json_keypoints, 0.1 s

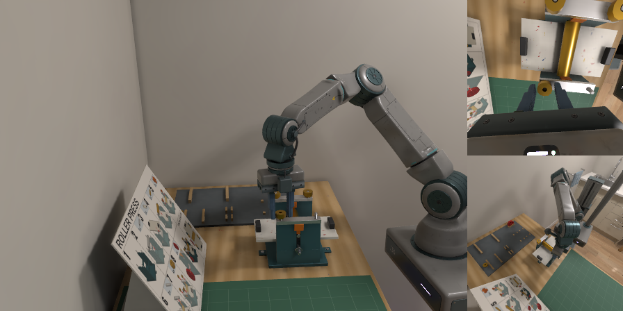R 538 33 163, 0 0 -100, -100 -7 0, 35. Base. Camera 790 1138 753, -11 -93 -35, -99 14 -4
{"arm": {"points": [537.9, 32.9, 283.0, 565.3, 35.3, 163.0, 510.2, 31.3, 163.1]}, "base": [0.0, 0.0, 0.000]}

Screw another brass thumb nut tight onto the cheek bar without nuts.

{"arm": {"points": [538.5, 32.1, 282.9, 561.5, 47.2, 162.9, 514.9, 17.5, 163.0]}}
